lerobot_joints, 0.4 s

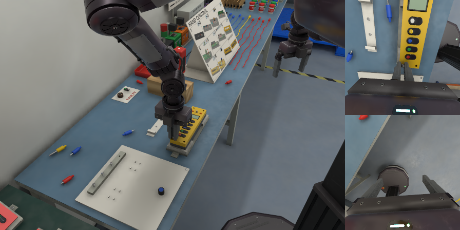R joints -9 1 -5 102 -5 -93 10, 403 -186 935, 0 0 -100, 0 -100 0, 110. L joints 44 63 -99 95 -39 -23 68, 306 323 841, 0 0 -100, -71 -71 0, 8. Torso joints 944. Base. Camera -353 550 1493, 74 -25 -63, -33 -94 -1
{"right_j1.pos": -9.1, "right_j2.pos": 0.6, "right_j3.pos": -5.3, "right_j4.pos": 102.3, "right_j5.pos": -4.7, "right_j6.pos": -93.1, "right_j7.pos": 10.0, "right_grip.pos": 100, "left_j1.pos": 44.1, "left_j2.pos": 62.5, "left_j3.pos": -99.4, "left_j4.pos": 95.0, "left_j5.pos": -39.3, "left_j6.pos": -23.5, "left_j7.pos": 68.0, "left_grip.pos": 7, "t1.pos": 943.6, "forward.pos": 0.0, "left.pos": 0.0, "turn_left.pos": 0.0}

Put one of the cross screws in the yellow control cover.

{"right_j1.pos": -9.1, "right_j2.pos": 0.6, "right_j3.pos": -5.3, "right_j4.pos": 102.3, "right_j5.pos": -4.7, "right_j6.pos": -93.1, "right_j7.pos": 10.0, "right_grip.pos": 100, "left_j1.pos": 44.1, "left_j2.pos": 62.4, "left_j3.pos": -99.5, "left_j4.pos": 94.8, "left_j5.pos": -39.1, "left_j6.pos": -23.4, "left_j7.pos": 68.0, "left_grip.pos": 20, "t1.pos": 943.5, "forward.pos": 0.0, "left.pos": 0.0, "turn_left.pos": 0.0}
